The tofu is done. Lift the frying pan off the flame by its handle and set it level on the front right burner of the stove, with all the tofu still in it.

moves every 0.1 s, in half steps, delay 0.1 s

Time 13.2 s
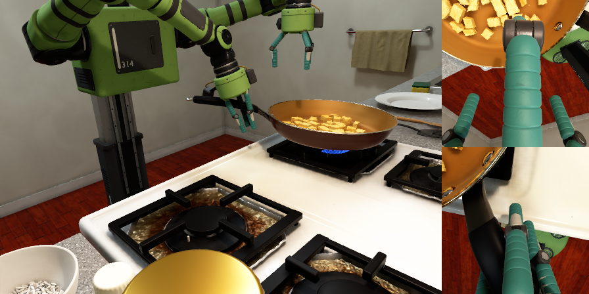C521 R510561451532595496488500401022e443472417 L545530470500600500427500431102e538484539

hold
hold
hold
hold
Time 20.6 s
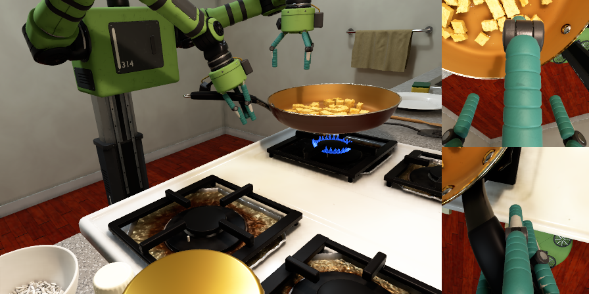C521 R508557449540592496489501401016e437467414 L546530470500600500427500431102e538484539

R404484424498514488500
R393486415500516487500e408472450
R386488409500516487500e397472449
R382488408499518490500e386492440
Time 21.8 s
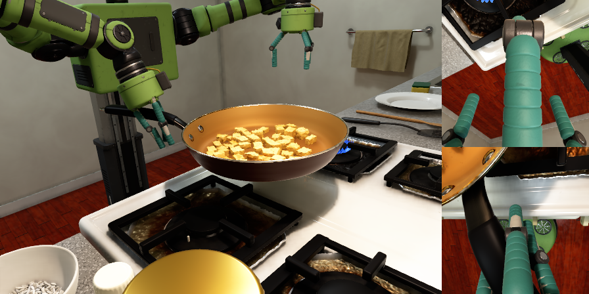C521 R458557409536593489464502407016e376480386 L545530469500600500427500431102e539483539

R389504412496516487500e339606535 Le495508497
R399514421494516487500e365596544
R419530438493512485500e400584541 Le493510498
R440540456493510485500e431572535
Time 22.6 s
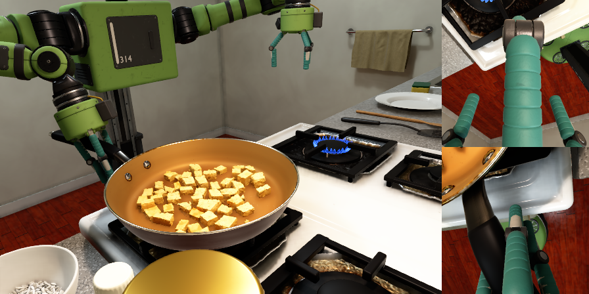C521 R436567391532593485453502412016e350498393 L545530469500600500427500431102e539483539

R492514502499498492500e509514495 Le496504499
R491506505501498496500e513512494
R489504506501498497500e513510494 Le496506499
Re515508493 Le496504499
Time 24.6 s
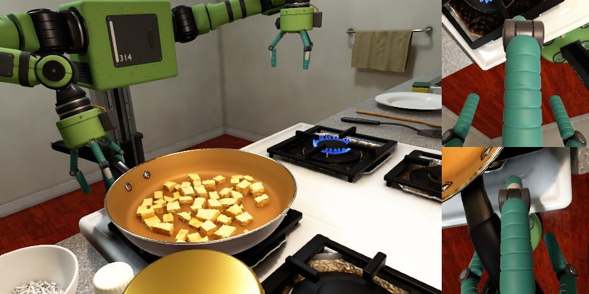C521 R434568392528595486454500411081e351497393 L545529470500600500427500431102e539484539

R468390517
R462372521
R461368521501500502500
R462376521
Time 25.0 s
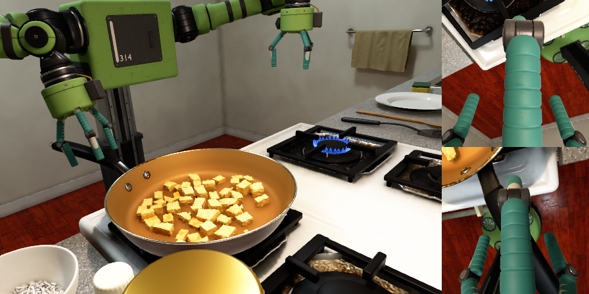C521 R429550395528595485453500412081e343496397 L545529470500600500427500431102e539484539

R468390517
R475414514
R482436510
R489462506
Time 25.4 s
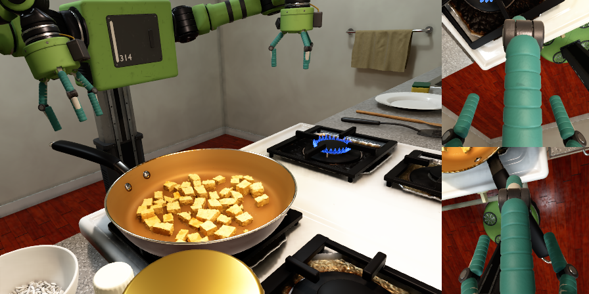C521 R424534397528595486454500411081e341495400 L545529470500600500427500431102e539484539

hold
hold
R500498500
hold
hold
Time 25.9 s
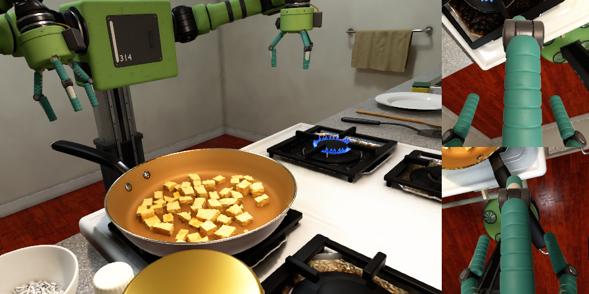C521 R424533398527595486453500411081e341494400 L545529470500600500427500431102e539484539

hold
hold
R499502503
R497506503
R495506504
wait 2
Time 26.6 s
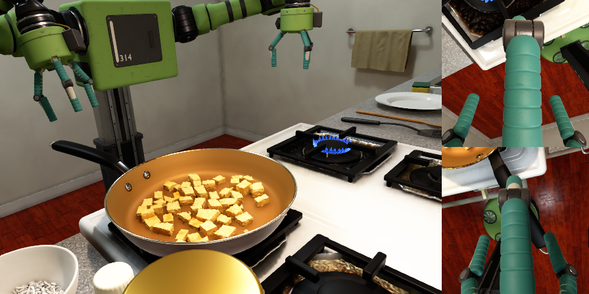C521 R424533398527595486454500411081e340495400 L545529470500600500427500431102e539484539

hold
hold
hold
hold
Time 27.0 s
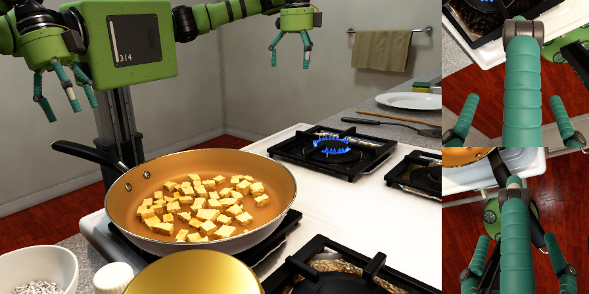C521 R423533398527595486454500411081e340495400 L545529470500600500427500431102e539484539

hold
hold
hold
hold
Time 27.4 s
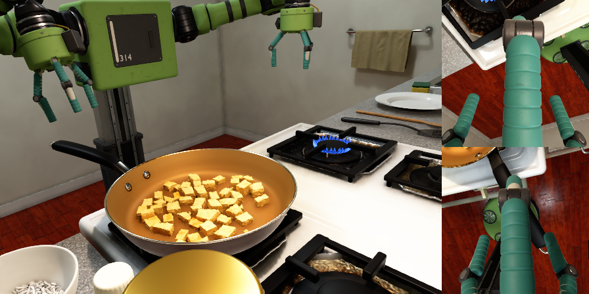C521 R423533398527595486453500411081e340495400 L545529470500600500427500431102e539484539

done
